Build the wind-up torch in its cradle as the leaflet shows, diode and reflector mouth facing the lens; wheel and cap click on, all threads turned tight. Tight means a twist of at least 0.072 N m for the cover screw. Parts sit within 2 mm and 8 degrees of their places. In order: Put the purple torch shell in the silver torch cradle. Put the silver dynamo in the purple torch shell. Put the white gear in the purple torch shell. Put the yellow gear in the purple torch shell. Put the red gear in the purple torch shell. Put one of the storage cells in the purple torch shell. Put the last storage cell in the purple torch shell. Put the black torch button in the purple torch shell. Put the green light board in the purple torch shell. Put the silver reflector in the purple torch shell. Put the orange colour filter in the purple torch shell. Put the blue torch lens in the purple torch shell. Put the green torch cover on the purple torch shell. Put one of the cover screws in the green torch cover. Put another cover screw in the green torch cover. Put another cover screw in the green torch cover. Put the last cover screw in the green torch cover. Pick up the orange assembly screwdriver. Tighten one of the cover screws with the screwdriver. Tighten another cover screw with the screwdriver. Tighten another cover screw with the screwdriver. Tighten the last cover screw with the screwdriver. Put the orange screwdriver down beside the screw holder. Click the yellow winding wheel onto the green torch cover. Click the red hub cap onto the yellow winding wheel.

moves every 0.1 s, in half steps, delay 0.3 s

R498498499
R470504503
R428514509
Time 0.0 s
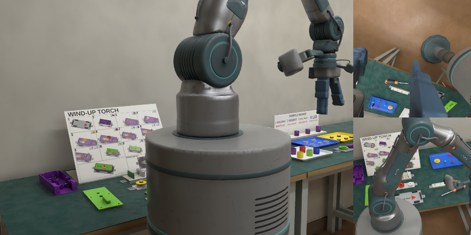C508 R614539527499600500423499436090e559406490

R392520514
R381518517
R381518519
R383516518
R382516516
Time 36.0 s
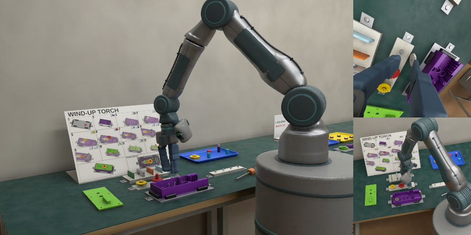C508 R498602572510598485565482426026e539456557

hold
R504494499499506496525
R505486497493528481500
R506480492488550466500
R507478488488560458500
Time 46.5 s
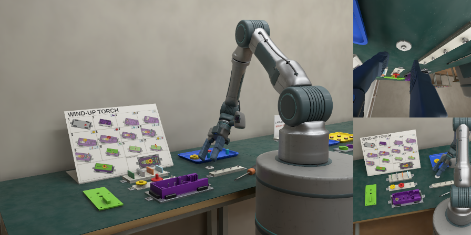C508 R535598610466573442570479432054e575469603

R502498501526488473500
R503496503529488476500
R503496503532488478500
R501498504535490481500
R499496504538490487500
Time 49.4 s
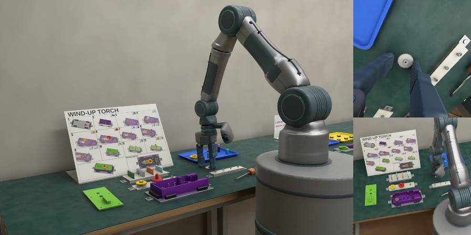C508 R536608613508599493575489435044e558459583

hold
R501500498
hold
hold
hold
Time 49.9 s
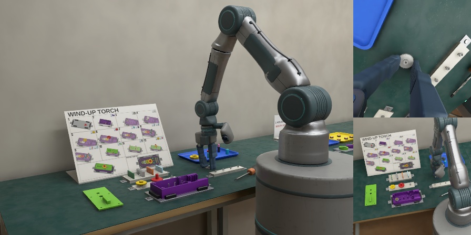C508 R536608613508599494575490435027e557459583

R502500500
R502488500
R502474500
R501462498
R501456494500498500500
R488444474500492500500
R473436449500484500500
R458442422500480500500
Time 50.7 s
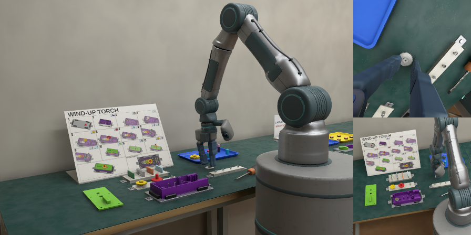C508 R536604613508599493575490435027e559456581

R451456407500480500500
R447470400500480500500
R444480398498478500500
R444486396498478500500
R444490396498478500500
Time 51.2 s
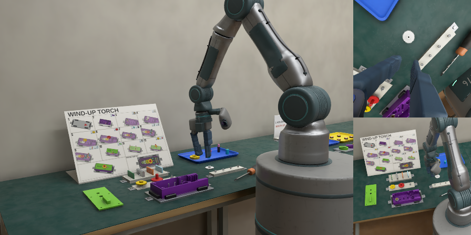C508 R529591599509600495583490445027e560447566

R445494394498478500500
R444498396498478500500
R444502396498480500500
R444506396496480501500
R446514396497480503500
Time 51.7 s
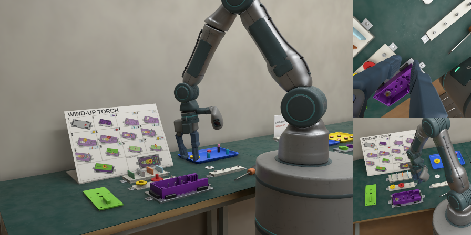C508 R515588573510599497592489462027e555444551

R447524402499480502500
R455536418498480500500
R466544438498484500500
R483532465497490503500
hold
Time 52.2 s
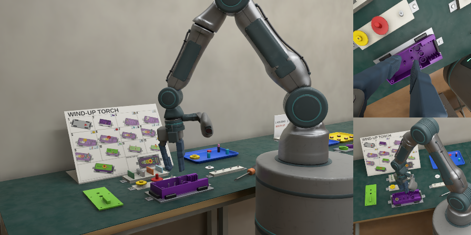C508 R501591547511599499597489479027e545447538

R502500500
hold
R503496503500504500517
R514486525502518500500
R527476553502536501500
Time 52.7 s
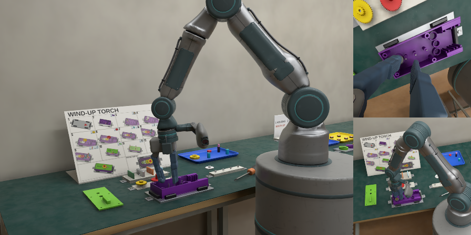C508 R496597539510599499599490488027e539451534

R540478579503552503500
R547484592503558503500
R550490597502560501500
R550492597503560503500
R550494597505562503500
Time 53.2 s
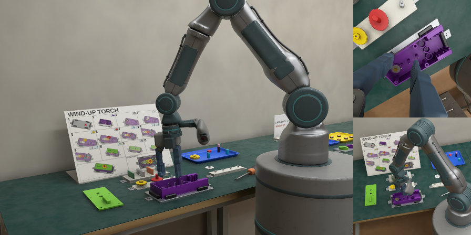C508 R500594548509600498594491466044e543448540

R551496599504562501500
R551500599504562501500
R551502599504562501500
R551502599504562501500
R551504599504560501500
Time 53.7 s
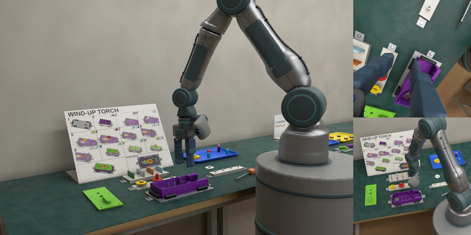C508 R512593573505600496563494422044e552446553

R549508599504560501500
R548512595504560501500
R543520582504554501500
R534524564504544501500
R519516537504526501500
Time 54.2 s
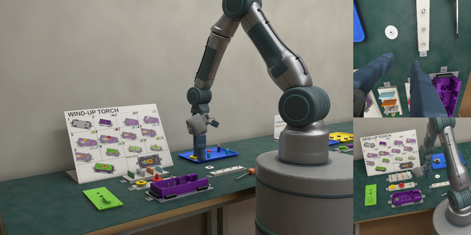C508 R524594598501600496514496401044e559448567

R506506515
R500498500502502500500
hold
hold
hold
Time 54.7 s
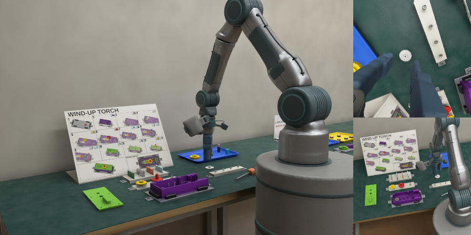C508 R531598612499600498482498402044e562451576

hold
R502516500500500500490
R502534501
R501542504
R501534504
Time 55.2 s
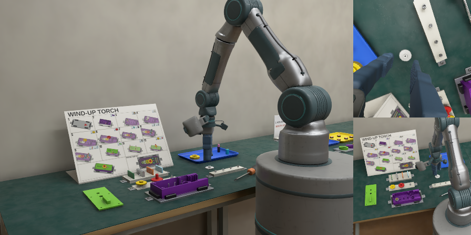C508 R531598612500600498481498402044e562452576

R503528503
R502520501
R502512501
R500502500
hold
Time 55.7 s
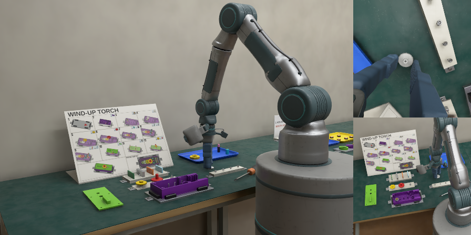C508 R531608613500600498481498402034e558457581

hold
R500500500500498500484
hold
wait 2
R501504498
hold
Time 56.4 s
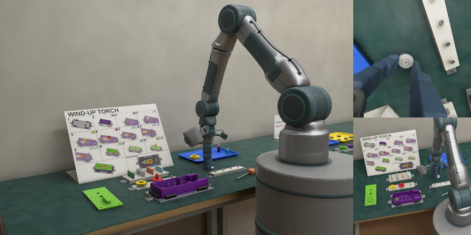C508 R531609613500600498482498402024e557458582

R501502498
R501498498
R501490498
R501480498
R501476498
hold
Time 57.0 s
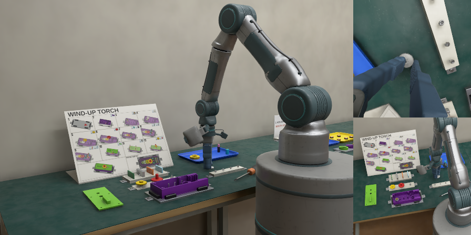C508 R531608614500600499482499402018e557458582

hold
hold
hold
R500498498500500500507
hold
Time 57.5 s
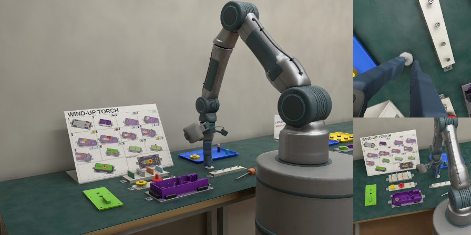C508 R531605613500600498482498402018e559456580

hold
R502496500
hold
hold
R505502497498500500500
R511510495492500502500
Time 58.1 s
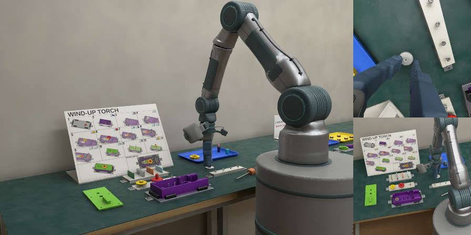C508 R531605614500600498482498402025e559456580

R512514497490500502500
R508514500
R504508499
R501506498
hold
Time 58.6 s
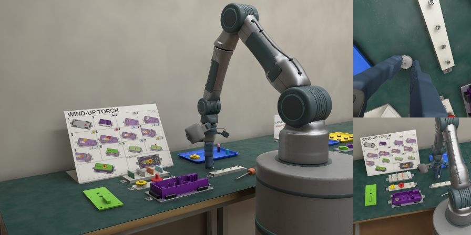C508 R533607613499600493482493402025e559457583

hold
R501504498500500500490
hold
hold
hold
hold
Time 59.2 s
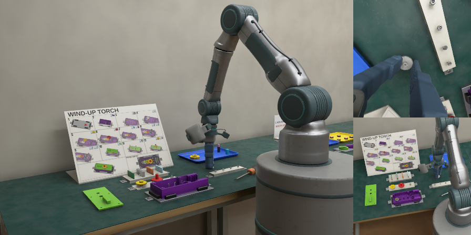C508 R533608613499600493482493402025e559458584

hold
R501500496500500500512
R501496496
R501494494
R501496494
R501500494
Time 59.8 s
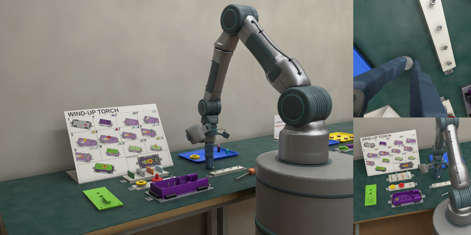C508 R533608613499600493482493402020e559458584

R500504498
R500504500
R500502502
hold
R502500500
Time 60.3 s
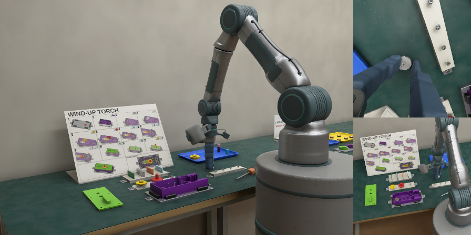C508 R533608613499600493482493402027e559458583

hold
hold
R501500498500500500488
hold
hold
hold
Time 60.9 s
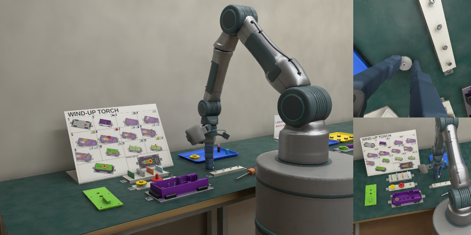C508 R533608613499600493482493402027e559458584

hold
hold
R501498496500500500500
R501494494502500500500
R501492494
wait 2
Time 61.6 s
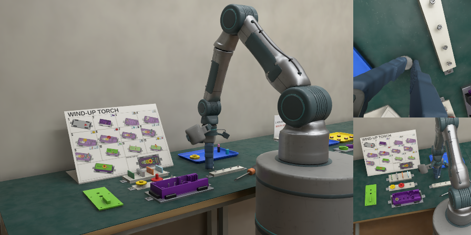C508 R533608613499600494482494402015e559458583

hold
R502500500500500500510
hold
R500502500
R500504500
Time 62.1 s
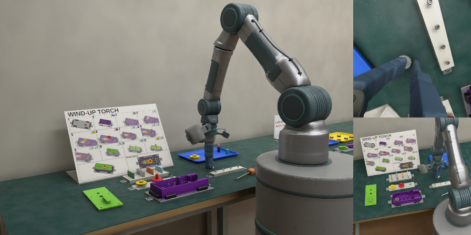C508 R533607613499600495482495402015e559457582

R500506502
R502504501
R502502501
hold
hold
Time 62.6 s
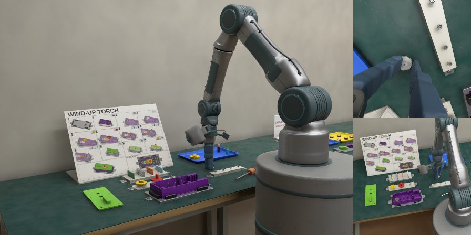C508 R533609613499600495482495402025e559458583

hold
R501500498500500500495
hold
hold
R501502498
hold
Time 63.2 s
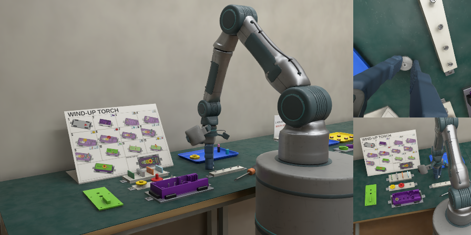C508 R533609613499600495482495402024e559458584

hold
R501492498
R501478496
R501460498
R501450498
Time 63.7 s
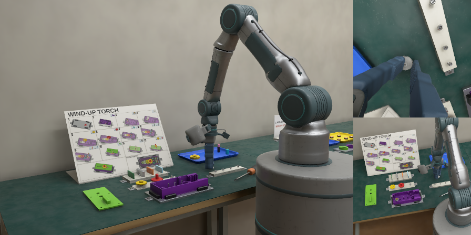C508 R533608613499600496482496402019e559458583

R501464498
R500484498
hold
hold
hold
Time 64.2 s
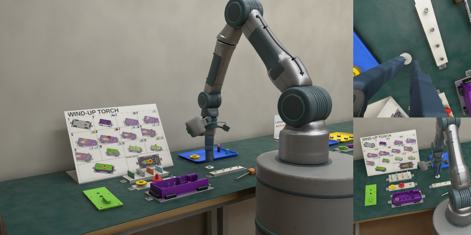C508 R533600613499600495482495402019e562453579

R502498500
B500501500
R504498501
R504498501 B500502500
R505498503 B500503500
R505498503 B500504500
R507496502 B500504500
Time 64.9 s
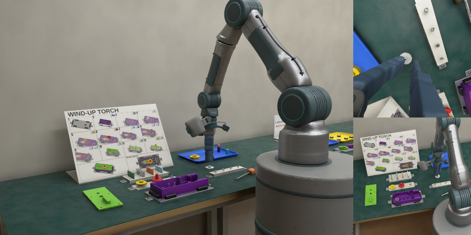C508 R533600613499600495482495402019e562453579

R507496504 B499504500
R508498506 B499505500
R510498506 B499505500
R510498508 B500506500
R510498508 B500507500
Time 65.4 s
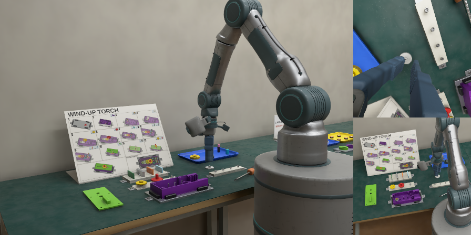C508 R533600613499600495482495402019e562453578

R511498510 B500508500
R513498509 B499508500
R514498509 B499508500
R514498509 B499508500
R513498511 B500509500
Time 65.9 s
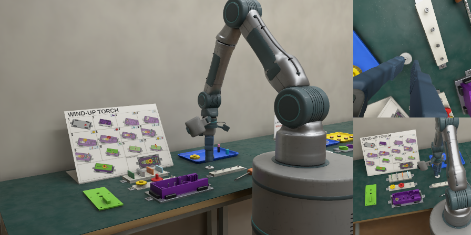C508 R533600613499600495482495402019e561453577

R515498513 B500510501
R515498513 B499511501
R517496512 B499511500
R518496514 B499511500
R518498514 B499512500
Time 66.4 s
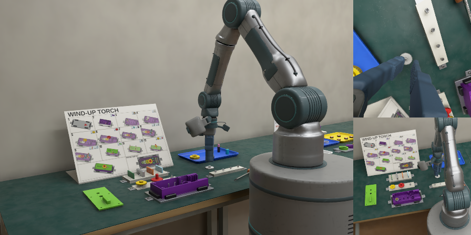C508 R533600613499600495482495402019e560454576

R518500516 B499513500
R520498516 B499513500
R520498516 B499513500
R521498518 B499513500
R521498518 B499514500
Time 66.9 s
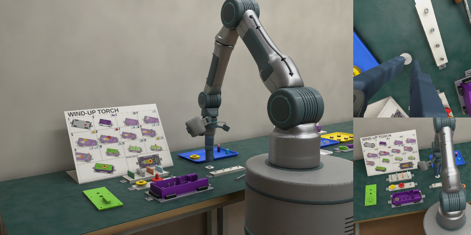C508 R533600613499600495482495402019e558454574

R521498518 B499515501
R523498517 B499515501
R523496519 B499515500
R524496521 B499515500
R524498521 B499516500
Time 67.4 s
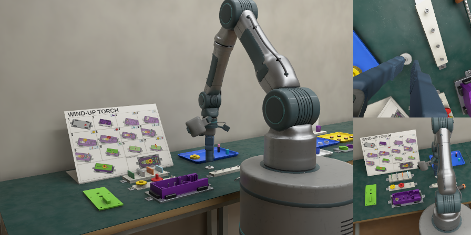C508 R533600613499600495482495402019e556455571

R523498519 B499517500
R524498521 B499517500
R524496521 B499517500
R526498521 B499517501
R526498521 B499517501
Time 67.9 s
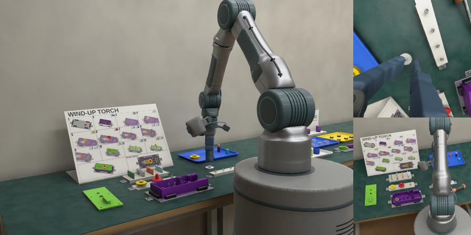C508 R533600613499600495482494402019e554456568

R526498521 B499517500
R526498523 B499518500
R526498523 B499518500
R526496523 B498518501
R527496524 B498518500
